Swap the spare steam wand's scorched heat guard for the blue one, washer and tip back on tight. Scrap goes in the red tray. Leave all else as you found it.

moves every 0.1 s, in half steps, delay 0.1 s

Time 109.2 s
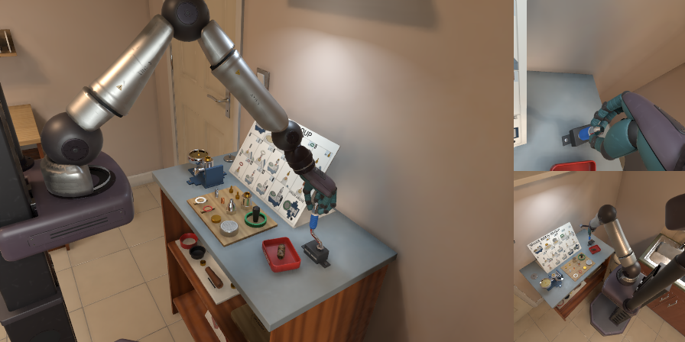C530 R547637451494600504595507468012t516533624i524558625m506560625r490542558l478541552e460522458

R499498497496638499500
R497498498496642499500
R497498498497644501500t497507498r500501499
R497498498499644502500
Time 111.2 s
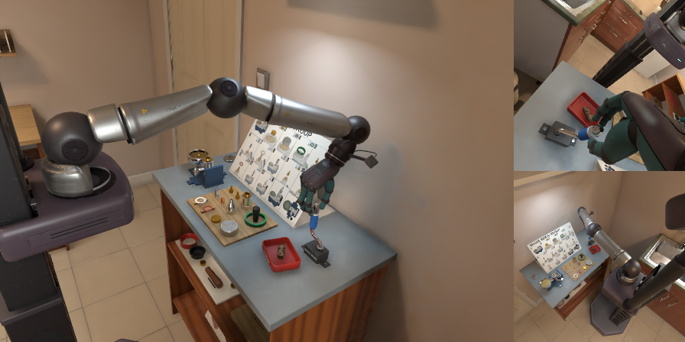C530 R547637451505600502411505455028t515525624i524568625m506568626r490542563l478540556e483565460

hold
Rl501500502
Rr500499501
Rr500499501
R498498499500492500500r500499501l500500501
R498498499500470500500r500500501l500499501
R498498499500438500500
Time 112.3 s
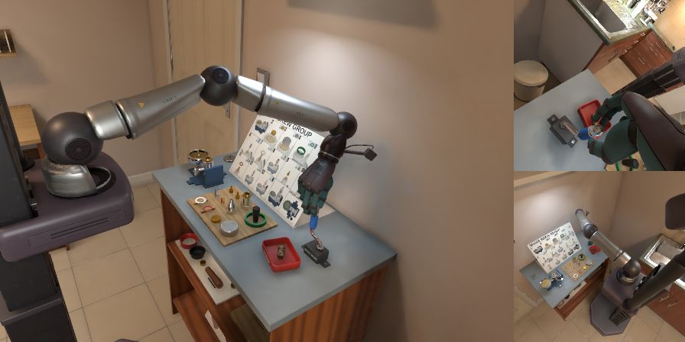C530 R548637451503600506451506413028t515525624i524568625m506568626r490540566l479539560e471556474

R497496498497352501500
R497496498497352501500
R498498499498352499500
R497500501498352499500
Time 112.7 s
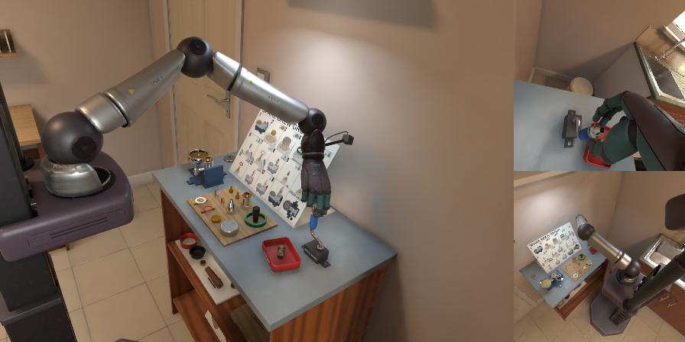C530 R548637451497600506533506406028t515525624i524568625m506568626r490540566l479539560e458540479

R497500501499352497500
R496500502501358498500
R497498501501372498500
R499494502502386497500
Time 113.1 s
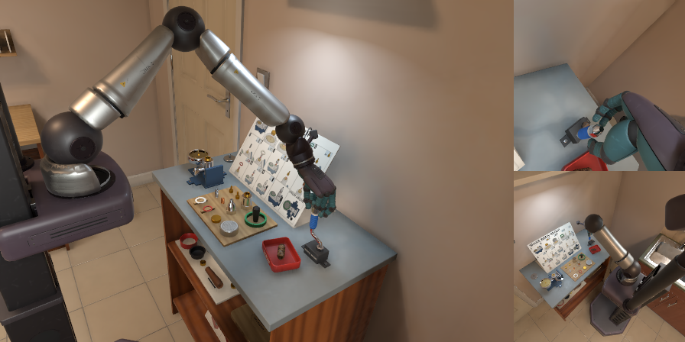C530 R547638451493600502592507461028t515525624i524568625m506568626r490540566l479539560e460523459

R501492503502396497500e545460300
R501492503502402497500e543484293
R502492501502404497500e538510293
R502492501504402498500e536536289
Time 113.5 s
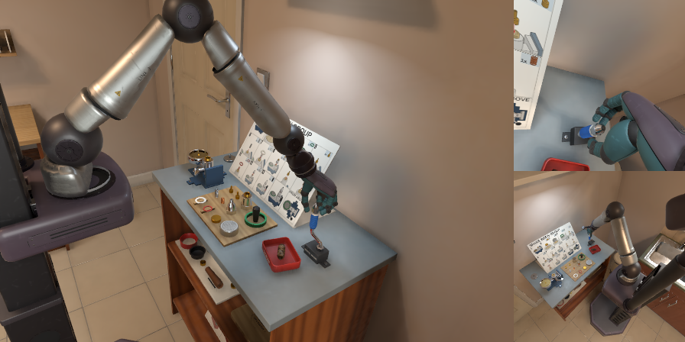C530 R547638451493600497597507521028t515525624i524568625m506568626r490540566l479539560e468518427

R502492501504392498500
R503490499504382498500
R502488497504370498500
R502488494506362499500
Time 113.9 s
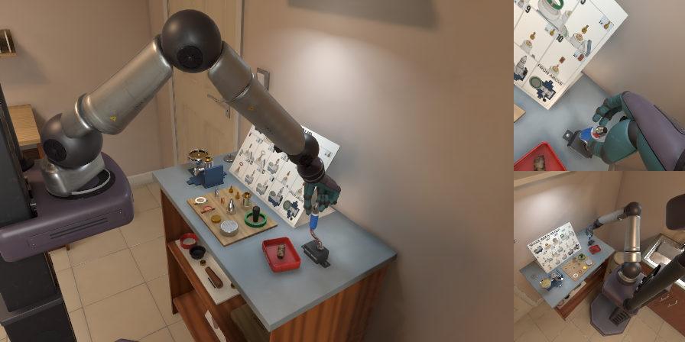C530 R547638452496600494566507575028t515525624i524568625m506568626r490540566l479539560e474531395

R500492493504356501500
R499494494504354501500
R498496496502354501500
R495498497502356501500
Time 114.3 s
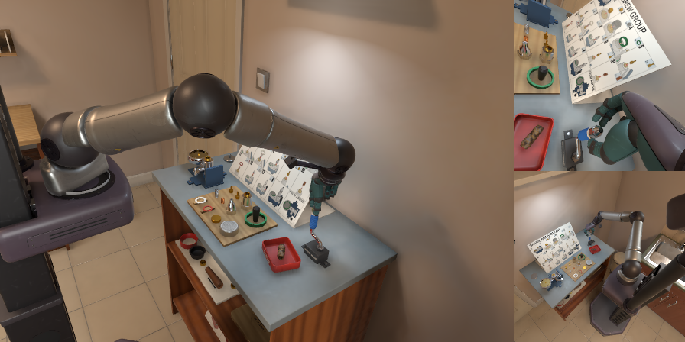C530 R548637451501600494488506599028t515525624i524568625m506568626r490540566l479539560e483552390

R495498497501374503500
R495498497501400503500t500503500i500496500m500494499
R494496498501438503500
R494496498499468502500t500503501i500496501m500495500
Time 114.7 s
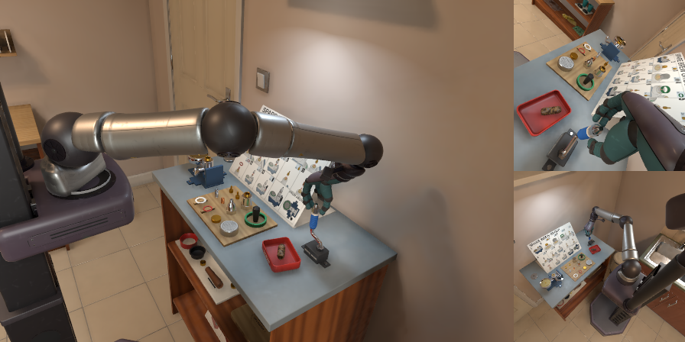C530 R548637451505600497428506569024t515527624i524566625m506565625r490540566l479539560e490562403

Rt500503500i500496500m500496500
Rt500503500i500495500m500496500
Rt500505500i500493500m500495500
Rm500501500
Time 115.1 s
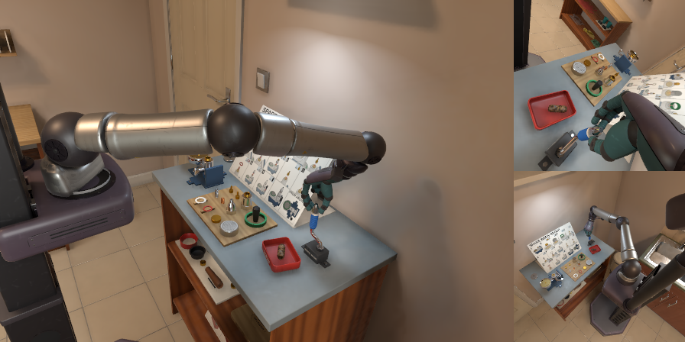C530 R547637451504600497422506562016t515530624i524561626m506561625r490540566l479539560e490563405

Rt501500500i500499499m500499499
Rt501504498i499498498m500497498r500500499l500500499
Rt501507498i499497498m500494498r500500497l501500497
Ri499496499
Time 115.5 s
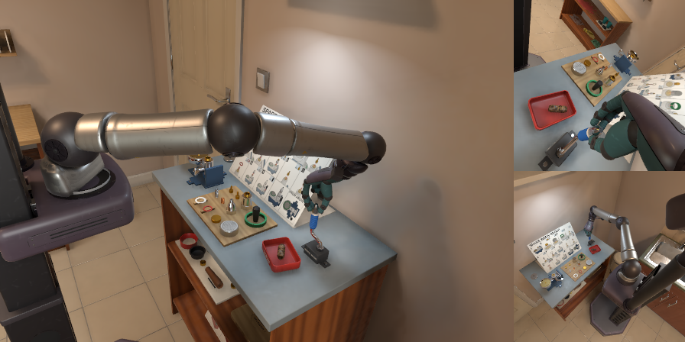C530 R547637451504600496422506562014t515531624i524559625m506561625r490540566l479539559e490563405

Rr500500497
Rr500500497l501500497
Rt500506498
Rr500500497
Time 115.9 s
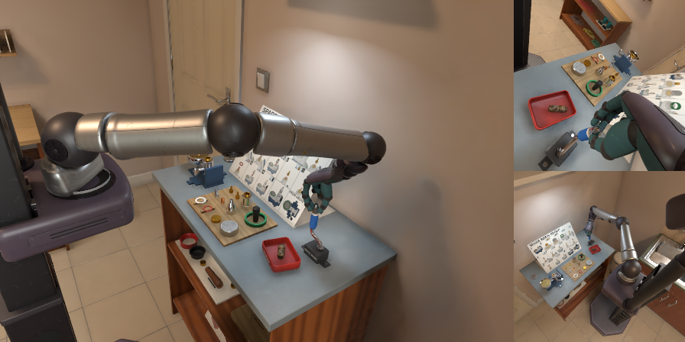C530 R547637451504600496422506562013t515532624i524559625m506560625r491540562l479539556e490563405

Rr500500497l500501498
hold
R498498499500512500500
R498498499500534500500r499501498l500501499
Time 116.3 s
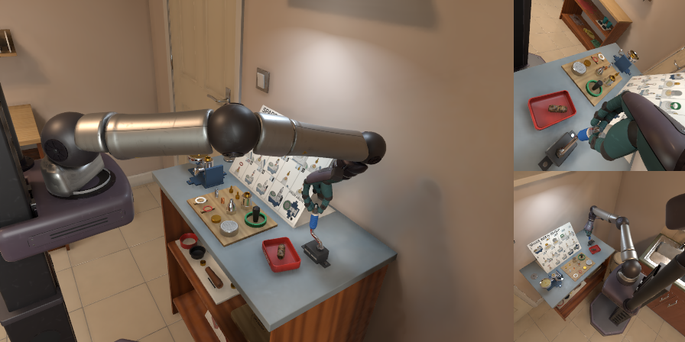C530 R547637451504600496423506563013t515532624i524559625m506560625r491540559l479540553e490563405

R498498499500566500500
R500500500500600500500t500507498l500501499
R500498500501626498500t500508498i499495499m500494498r500501499l500501499
R500498500501642498500t500509497i499495498m500493497
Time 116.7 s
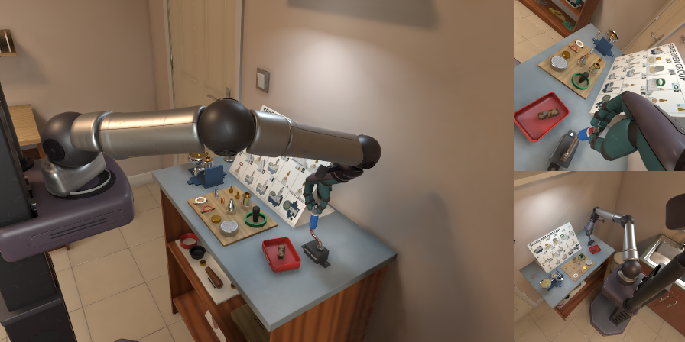C530 R547637451502600494461506592013t515532624i524559626m506560625r490541557l479541552e485555394

R500498500501646498500r500501499l500501499
R500500500503648499500r500501499
R498500499501646498500m499494498
R497500498501640498500
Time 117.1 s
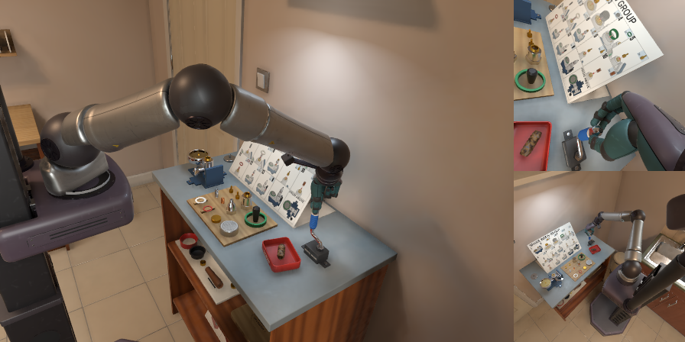C530 R547637451497600494544507590012t515532624i524558625m507559625r490542556l478542551e476536390

R497500498501630498500
R498500496501618498500
R498500496499606497500e465436702
R497500498498600499500
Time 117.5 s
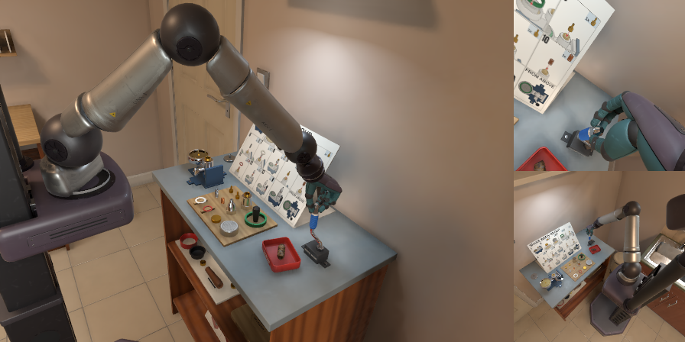C530 R547637451494600498592506539012t515532623i524558625m506559625r490542556l478542551e470519417

R497498498498596499500e458490714
R497498498498596499500e453514706
R498498496498600499500
R498500496497614501500e450568697
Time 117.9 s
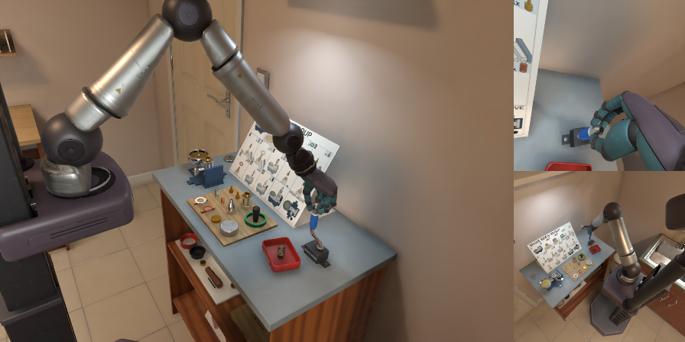C530 R547637451494600502598506484012t515532623i524558625m506559625r490542556l478542551e462519451

R498498496497630501500
R497498498496640499500
R497498498496646499500e500618605
R496498499497646501500
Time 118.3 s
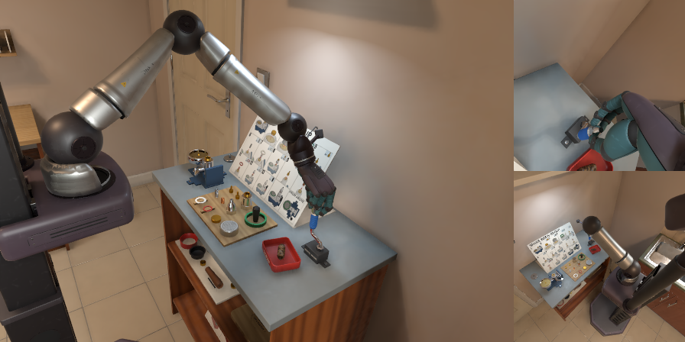C530 R548637451497600505558506419012t516532623i524558625m506559625r490542556l478542551e457536477

R496498499497646501500
R496498499499646502500
R496500499499646502500
R496500499502646501500
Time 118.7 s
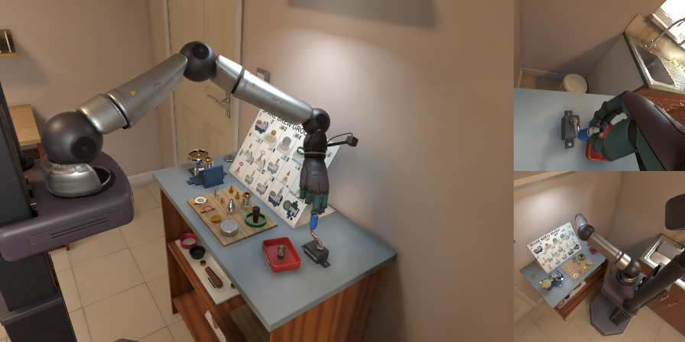C530 R547637451502600505477506403012t515532623i524558625m506559625r490542556l478542551e467552477

R496500499502642501500
R496498499501624503500
R497498501502596504500t501507498i499497499m500495498
R498498499503560502500t500502500i500499500m500498500
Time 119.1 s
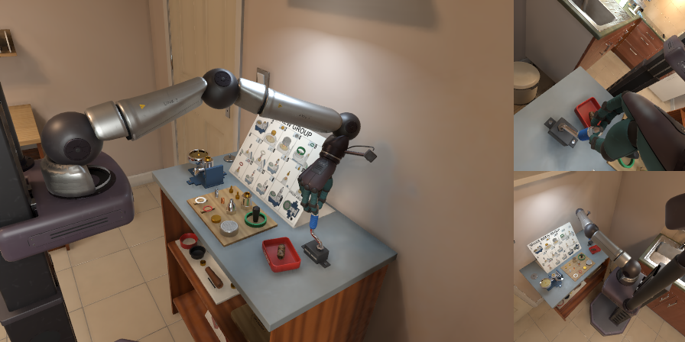C530 R547637451505600502417505444012t515532623i524558625m506559625r490542556l478542551e481563463

Rt500499500i500501500m500501500
Rt500497500i500503500m500503500
R498500499500502500500t500495500i500505500m500505500
Rt500494500i500508500m500508499r500500503l501498502
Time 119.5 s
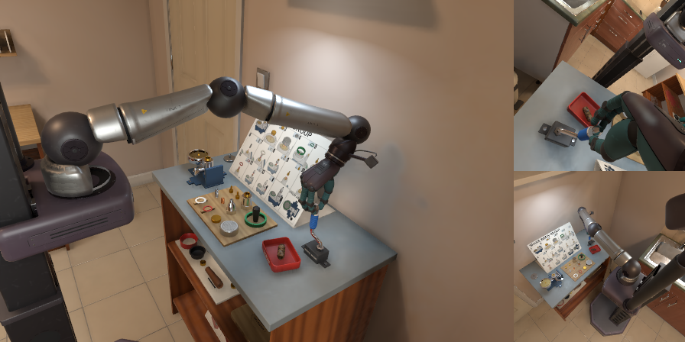C530 R547637451505600502411505455018t514529624i524561625m506562626r490542556l478542551e483565459

Rt500497500i499507500r500499504l500499503
R497498498i499504500m500503499r500498507l501498506
Rl500499504
Rt501500500r500500504
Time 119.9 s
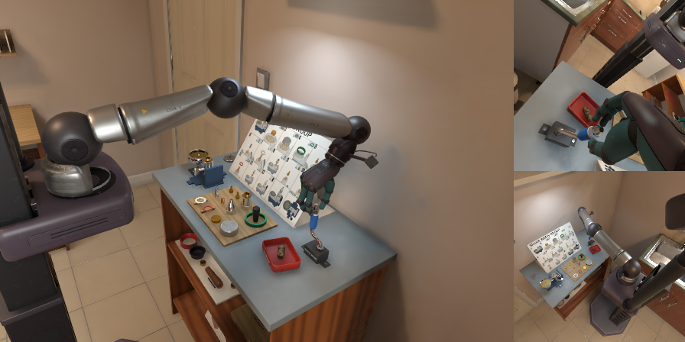C530 R547637451505600502411505455027t514526624i524568625m506568625r490540563l479540556e483565459

Rt501500501r500500502l500500502
Rr500500502
Rl500500502
Rr500500502
Rl500500501
R498498499500486500500
R498498499500464500500
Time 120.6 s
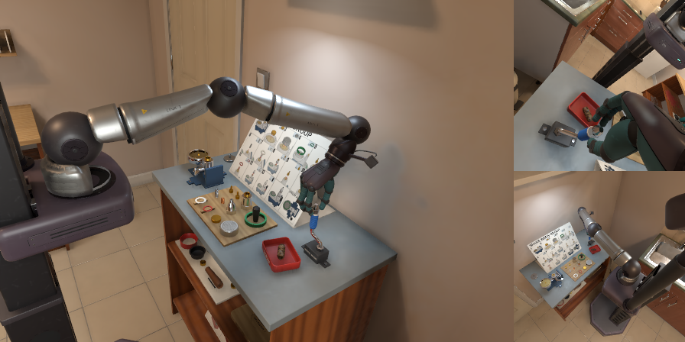C530 R547637451505600502411505455027t515526624i524568625m506568625r490540566l478540559e483564460

R498498499501430498500
R498500499501394498500
R498498499500368500500
R498496499497354501500
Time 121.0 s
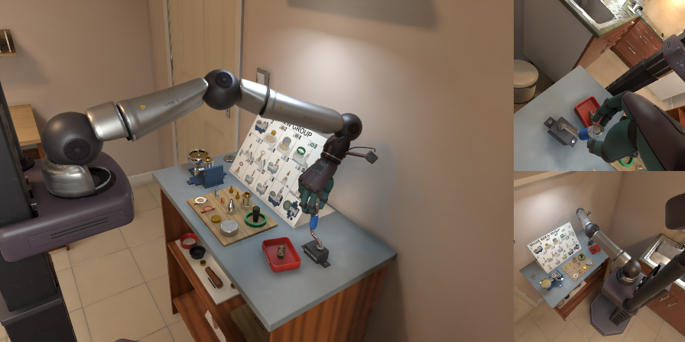C530 R548637451504600505438507422027t515526625i523568625m506568625r490540566l478540559e474557471

R498496499497350501500
R498496499498348499500
R498498499498348499500
R497498501498348499500
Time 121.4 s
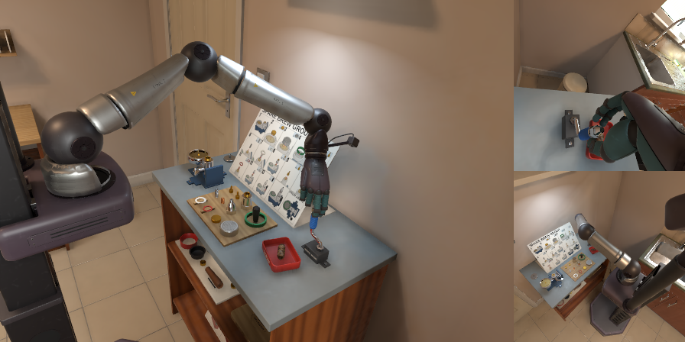C530 R548637451499600506520507402027t515526625i523568625m506568625r490540566l478540559e459542479

R497498501498350499500
R497500501498354499500
R497500501501364498500
R497498501502378497500
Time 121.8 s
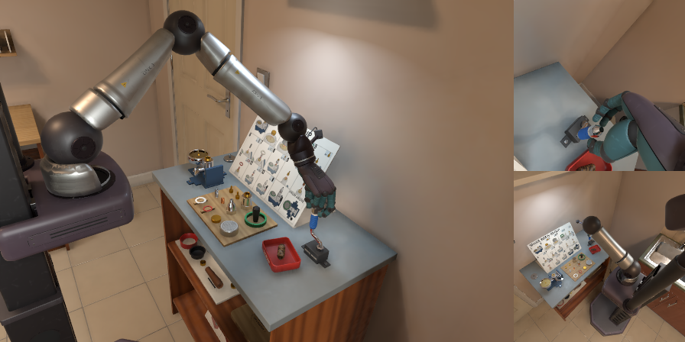C530 R547638451493600502587507451027t515526625i523568625m506568625r490540566l478540559e459525463

R499494502502392497500e545444307
R499492502502400497500e545470300
R502492501502404497500e543494293
R503492499504406498500e538518293
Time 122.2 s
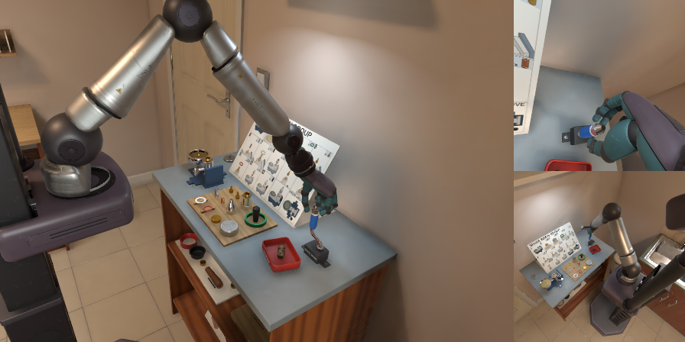C530 R547638451493600498599507513027t515526625i523568625m506568625r490540566l478540559e467518432

R503490499504404498500
R500492500503392499500
R501490498504376498500
R502490497506362499500
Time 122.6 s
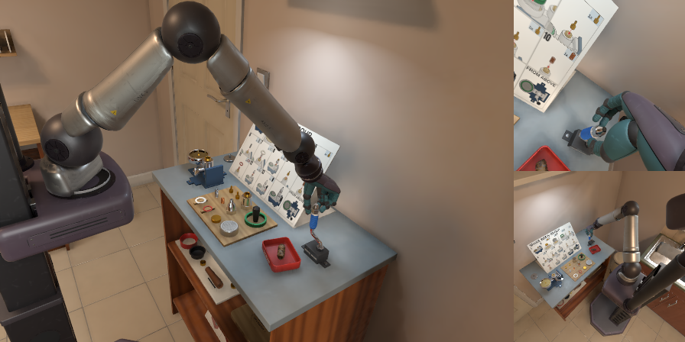C530 R546638452495600494575508566027t515526625i523568625m506568625r490540566l478540559e473528400

R503490492506354499500
R500492493504352501500
R499496494503350499500
R496498495502350501500
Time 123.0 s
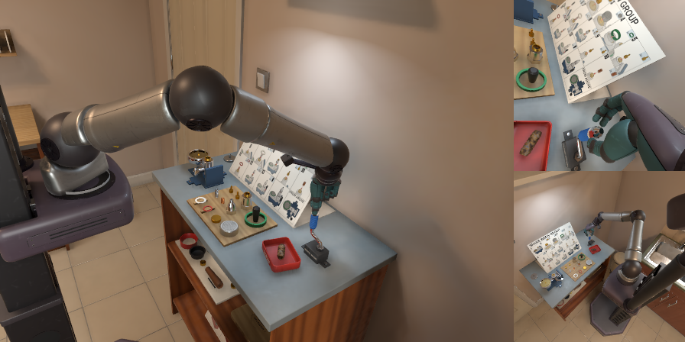C530 R547637451500600493501507600027t515526625i523568625m506568625r490540566l478540559e482550389

R496498495501350503500
R493498496501368503500
R494498498501394503500t500504500i500497500m501498500
R494496498501432503500t500505500i500496500m501496500
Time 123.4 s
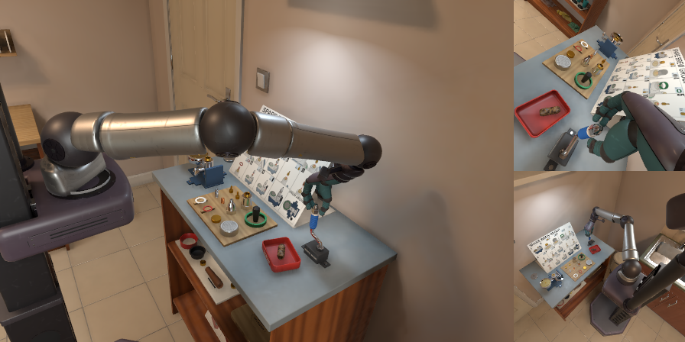C530 R548637451505600496427506568027t515526625i523568625m506568625r490540566l478540559e490562404

Rt500505500i500496500
Rt500505500i500496500m500496500
Rt500505500i500496500m500496500
Rt500505500i500496501m500496501
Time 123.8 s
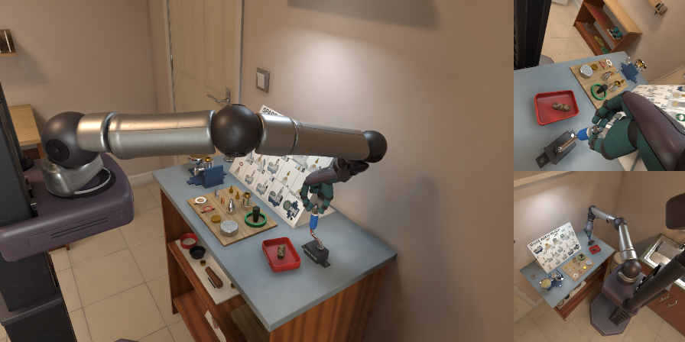C530 R547637451505600498414505551017t515532625i524563625m507563625r490540566l478540559e491565409

Rt500499499i500495500m500496500
Rt500504498i500499499m500499499r500500499
Rt501509497i499498498m499498498r500500498l501500499
Rt501515496i499497498m499497498r500500497l501500497
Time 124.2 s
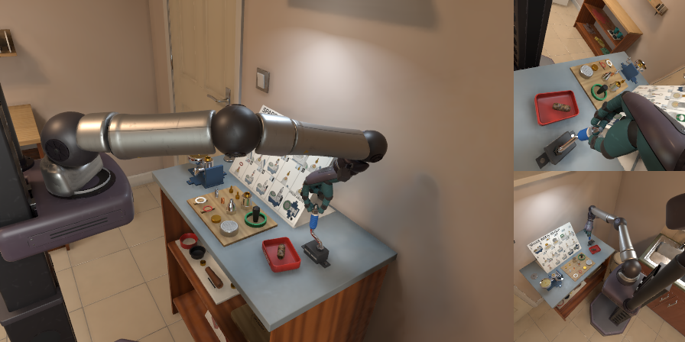C530 R547637451505600498414505551015t515532624i524561625m507561625r490540566l478540559e491565409

Rt501513497r500500497
Ri499495499r500500497
Rt501511497m500496499r500500497l500500498
Rr500500497l500500498
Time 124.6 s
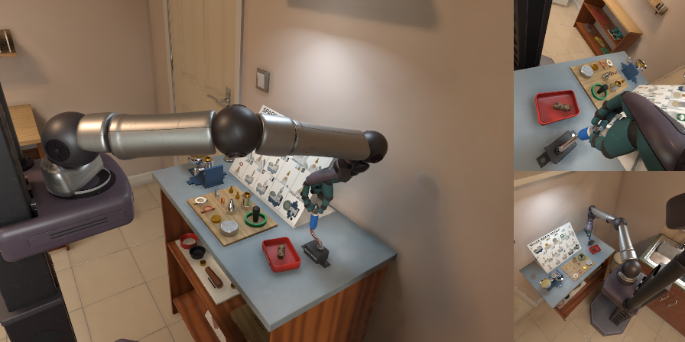C530 R547637451505600498414505551013t515534624i523561625m506562625r490540562l479540556e491565409

Rm500496498r500500497l500501498
hold
Rr500501497l500501498
R496498502500508500500
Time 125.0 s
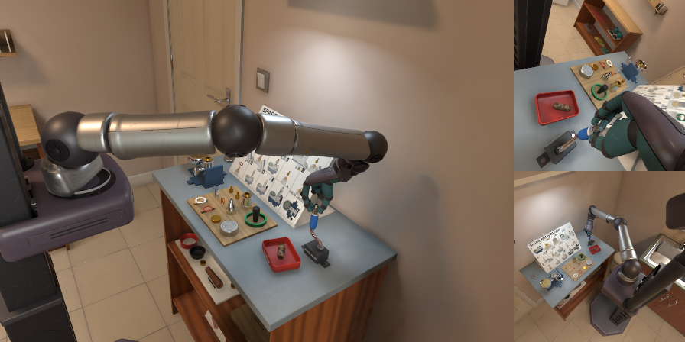C530 R547637451505600498414505551013t515534624i523561625m506562625r491541559l479541554e491565409

R496498502500530500500
R497498501500562500500r499501498l500501498
R497498501500600500500
R498498503500628500500
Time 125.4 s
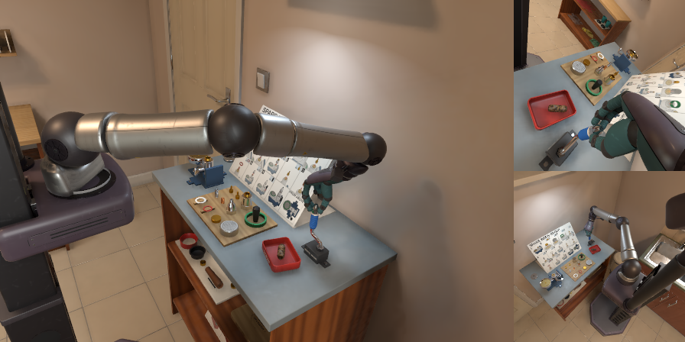C530 R547637451504600496433506574012t515534624i523561625m506561624r490542556l478542551e489561401

R498498503501644498500
R498498503501650498500
R499498502501652498500
R499500502503650499500
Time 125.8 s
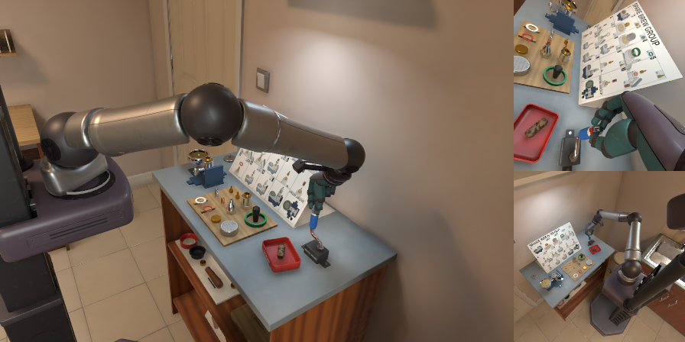C530 R547637451499600493511507599013t515534624i523561625m506561624r490542556l478542551e479544388

R499500502501648498500
R499502502501640498500
R500500500499626497500
R500500500499610497500
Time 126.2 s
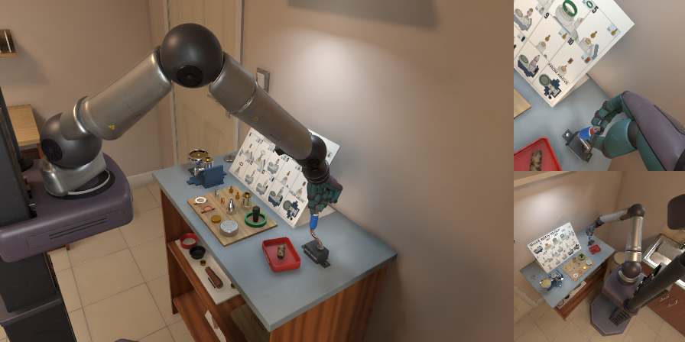C530 R547637451494600497580507559012t513534624i523560625m506561624r490542556l478542551e472524405

R498500499499600497500e465450702
R499500497499596497500
R499498497498594499500e456502706
R501498498498594499500e453526699
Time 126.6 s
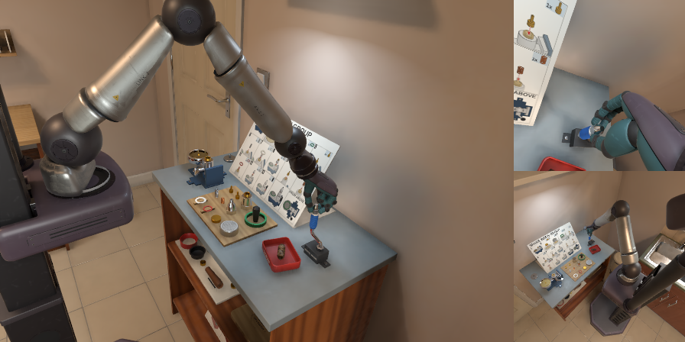C530 R547637451493600501600506505012t514534624i524561625m506562624r490542556l478542551e465518438

R501500498496604499500t503510497i499494498m500496499r500501500e451554698
R501498498496618499500
R501498498496632499500
R501498498496642499500m500498500
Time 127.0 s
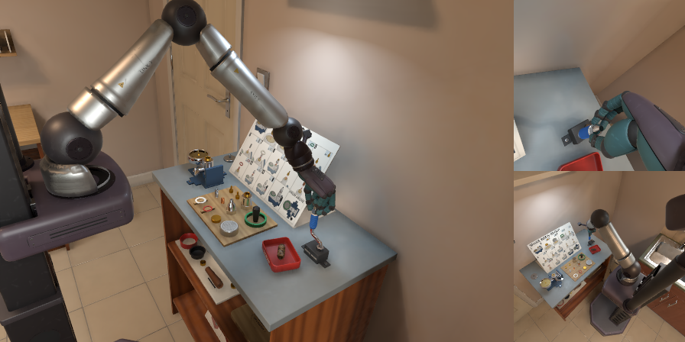C530 R547637451495600505582507443012t515534624i524561625m506560624r490543556l478542551e458528468

R498498499496648499500
R498498499494650501500
R498498499496650502500
R498498499498650503500
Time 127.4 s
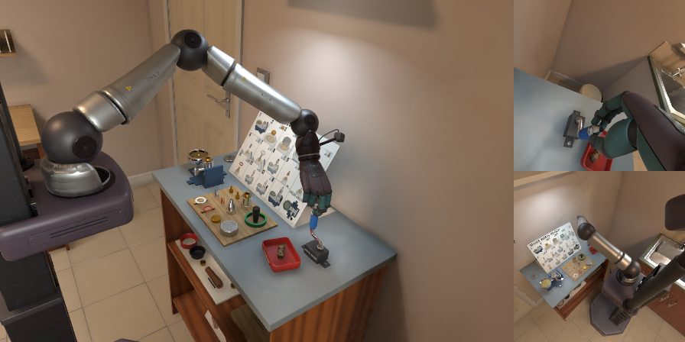C530 R547637451501600507509507401012t514533624i524560625m506560625r490543556l478542551e461547480

R496500499498650503500
R496500499499650504500
R496500499499634504500
R494498498501610503500
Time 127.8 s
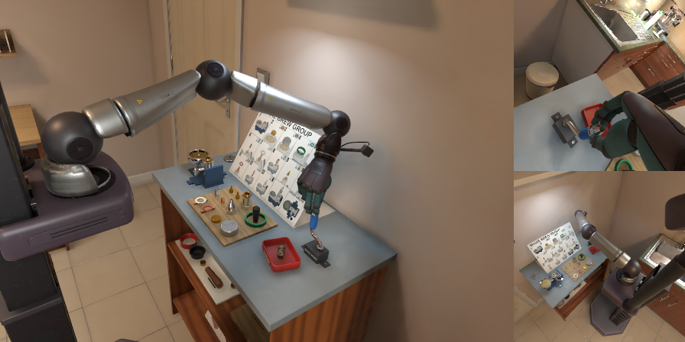C530 R548637451505600504430506428012t514534624i524560625m506561625r490543556l478542551e477561467

R494498498501574503500t502505498i499498499m500499499
R494498498501540503500t500499500i500501500m500501500
Rt500498500i500502500m500502500
Rt501496500i500505500m500505500
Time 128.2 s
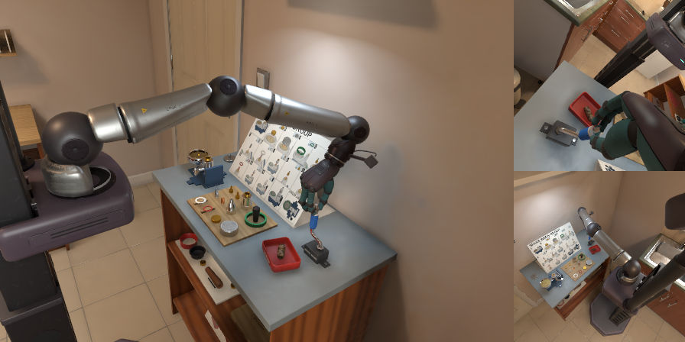C530 R547637451505600502411506455015t513531624i523561625m506562625r490543556l478542551e482564460

Rt501494500i500506500m500507500r500499502l500499502
Rt502494500m500505500r500499504l500499503
Rt501496500r500497505l501498506
Rt501499500r500499506l500499504
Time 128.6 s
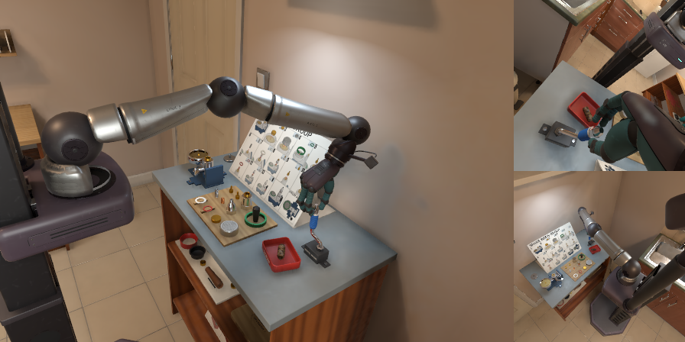C530 R547637451505600502411505455028t514525624i523567625m506568625r490541560l478541554e483565460

Rr500500504l500500503
Rr500501503l500500502
Rr500500502
Rr500500502
Rl501500501
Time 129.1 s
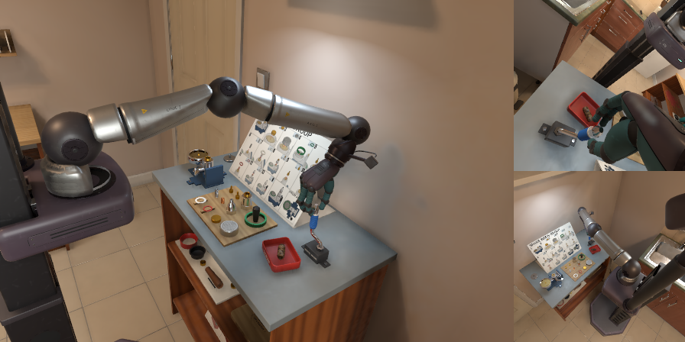C530 R547637451505600502411505455027t515525624i523567625m506568625r490541565l478540558e483565460

Rr500500501
R498498499500494500500
R498498499500474500500l500499501
R498498499500446500500
R498498499500408500500
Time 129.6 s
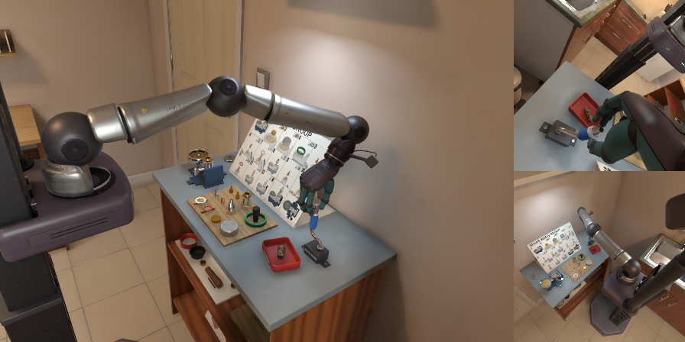C530 R547637451504600503417505444027t515525624i523567625m506568625r490540566l479539559e481563462

R498498499500378500500
R498496499498360499500
R498496499498352499500
R498496499498348499500
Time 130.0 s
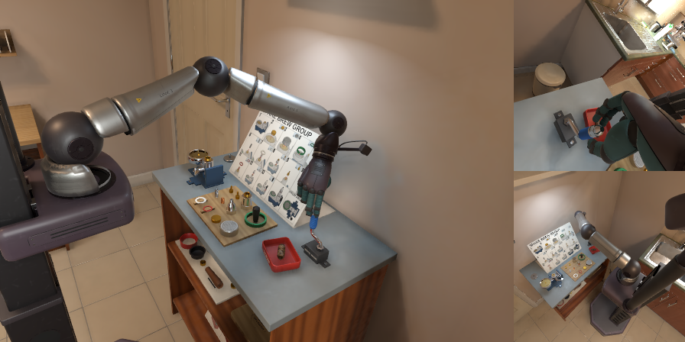C530 R548638451501600506477506403027t515525624i523567625m506568625r490540566l478539559e467552476

R498498499498348499500
R498498499498348499500
R497498501498350499500
R497500501498352499500
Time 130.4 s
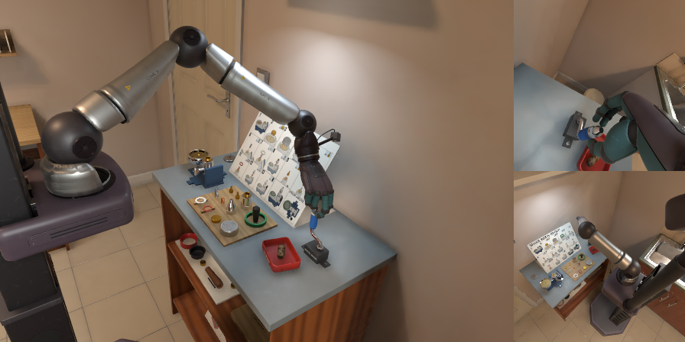C530 R548637451496600505561507421027t515525624i523567625m506568625r490540566l478539559e457535476

R497500501501356498500
R499498502501372498500
R501494503502388497500
R501492503502400497500e545460307
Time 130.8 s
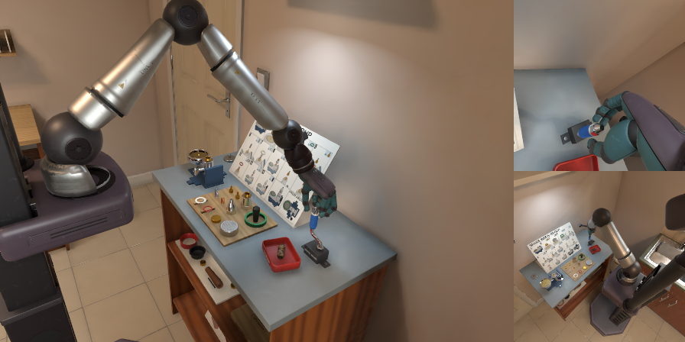C530 R547638451492600500599507485027t515525624i523567625m506568625r490540566l478539559e463520451

R501492503502404497500e543484296
R500492500502406497500e539508291
R503492499504406498500e535532293
R503492499506398499500e532562291
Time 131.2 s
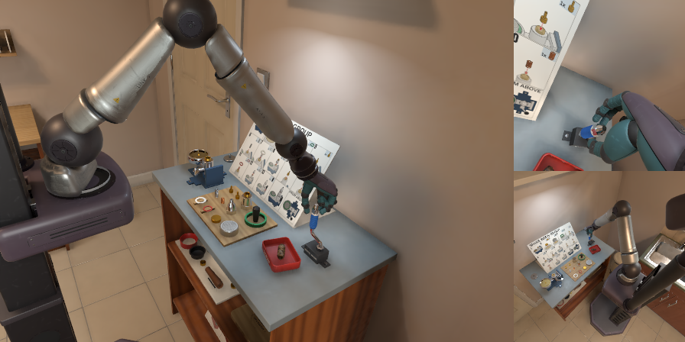C530 R547639451494600496592507539027t515525624i523567625m506568625r490540566l478539559e470520419

R503490499506384499500
R501490498506370499500
R503488495504360498500
R502492494506366499500
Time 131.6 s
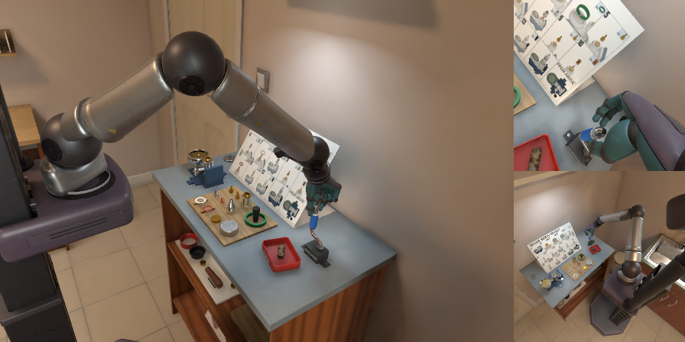C530 R547638452497600493543507590027t515525624i523567625m506568625r490540566l478539559e476536391

R500494493504386501500
R496498495503418502500t500505500i500496500m501496500
R497498498502454501500
R496498499
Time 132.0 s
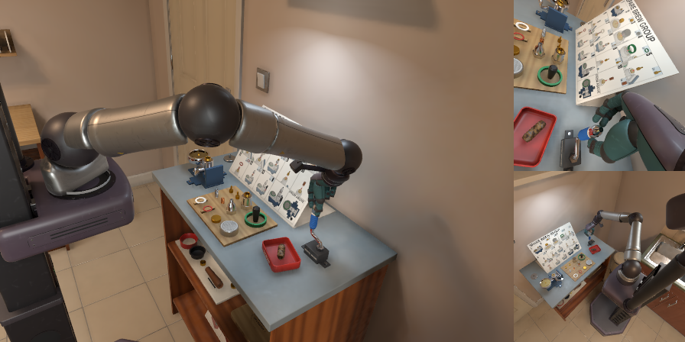C530 R547638451500600495490505599021t515529624i523565625m506565625r490540566l478539559e482550388

R497496498500494500500t500504500i500496500m500496500
Rt500504500i500496500m500496500
Rt500504500i500496500m500496500
Rt501500500i501500500m499500500
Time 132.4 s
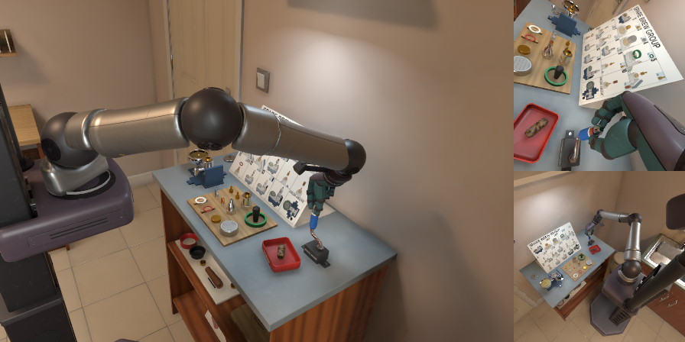C530 R547637451500600495487505599015t515531625i524561625m506562625r490540566l478539559e482551388

Rt501507498i500498499m499497499
Rt501514495i499494498m499494497r500500497l501500498
Rt502520493i498491497m500491496
Rr500500497l501501497
Ri498491497r500500497l501500497
Rt501517494m500491497
